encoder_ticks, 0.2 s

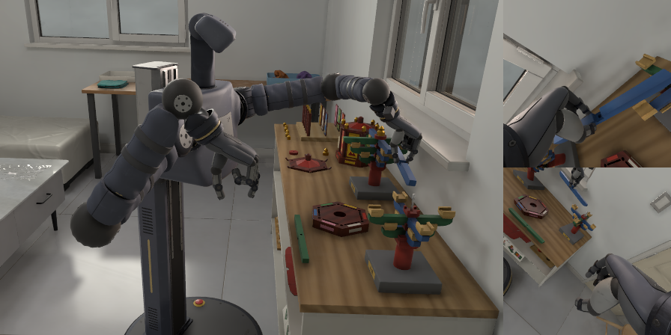R joints 9 71 44 121 103 -108 -4, 341 -401 332, 1 -1 -100, 82 57 0, 29, tips 15 16 125, 15 77 126, 7 43 74, -10 40 66, -22 39 59. L joints 102 29 -89 88 63 -94 73, 627 148 276, -4 10 -99, -95 -32 0, 6, tips 15 -30 124, 17 -57 126, 7 -45 63, -10 -43 56, -22 -42 51. Torso joints 615. Base. Camera 674 -1157 694, -35 87 -35, 92 38 3
2146,2851,2546,3421,3221,823,2007,29,15,16,125,15,77,126,7,43,74,-10,40,66,-22,39,59,3211,2375,1038,3054,2768,978,2882,6,15,-30,124,17,-57,126,7,-45,63,-10,-43,56,-22,-42,51,615,0,0,2048

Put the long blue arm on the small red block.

2146,2850,2547,3421,3221,822,2007,29,15,16,125,15,77,126,7,43,74,-10,40,66,-21,40,59,3223,2279,1038,2971,2777,964,2904,0,18,-45,120,19,-42,121,7,-45,63,-10,-43,56,-21,-42,51,615,0,0,2048
